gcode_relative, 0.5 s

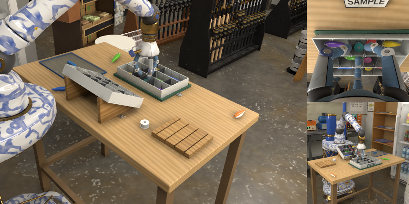R 615 -76 65, 1 1 -100, 50 87 1, 37, tips 0 -26 146, 23 13 146, -23 13 147. Base. Camera -213 -868 647, 63 56 -53, 70 -72 6

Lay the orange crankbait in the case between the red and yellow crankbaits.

G91 G1 X0.0 Y0.0 Z4.8 A0.0 B0.0 C0.0 S36.8
